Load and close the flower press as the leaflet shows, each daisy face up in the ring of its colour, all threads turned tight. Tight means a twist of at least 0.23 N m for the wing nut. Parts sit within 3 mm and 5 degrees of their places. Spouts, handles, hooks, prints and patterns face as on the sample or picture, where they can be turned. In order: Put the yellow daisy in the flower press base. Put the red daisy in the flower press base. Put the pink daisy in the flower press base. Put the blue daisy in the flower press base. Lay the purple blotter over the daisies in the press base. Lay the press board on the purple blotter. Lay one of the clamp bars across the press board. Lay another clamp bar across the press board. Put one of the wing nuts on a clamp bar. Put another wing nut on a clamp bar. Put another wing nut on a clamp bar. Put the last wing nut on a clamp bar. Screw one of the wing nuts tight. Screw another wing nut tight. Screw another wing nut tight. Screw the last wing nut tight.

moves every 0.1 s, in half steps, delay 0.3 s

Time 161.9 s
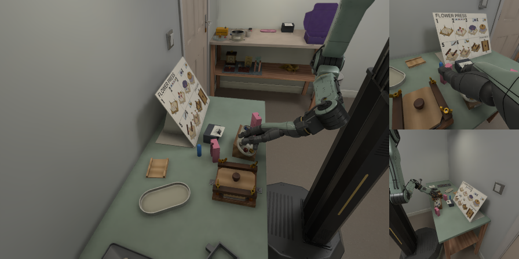C538 R553636392456586472450503586037t582613596i529666622m503672633r479647637e629582462

Rt486468516i489417531m500394501r504419514
Rt471454510i494405517m502394462r508390474
Rt459448494i499437502m503432444r507415444
Rt471464491i502470496m502478461r505464444
Rt484481493i500494499r501494473
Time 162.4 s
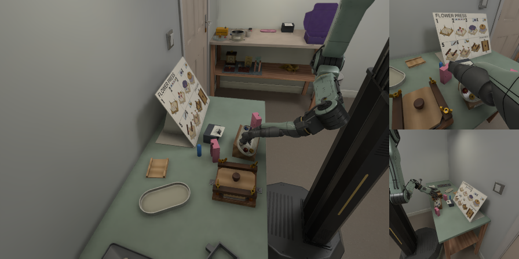C538 R553636392457586472450503586000t565599606i522608653m505594645r480609643e629582462

Rt493495499i500496499m501499493r500500491
R501500498503500499500t498498498i500498499r500500497
R498502493509498493500t498498499i500496499
R494502487516496487500t498499498i500497499m500500499
R494504483519494482500
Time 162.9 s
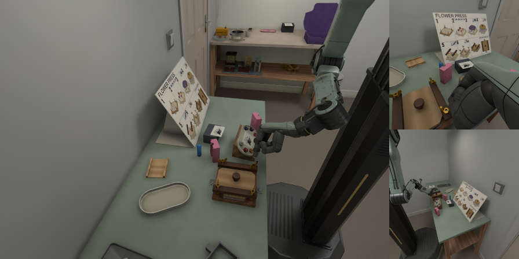C538 R553636392457586472450503586000t529555598i522562650m508552592r486548581e629582462

R494504483524494481500i500499500
R494504483526492480500
R495504485526492480500
R495506485528492481500
R495508483528492482500
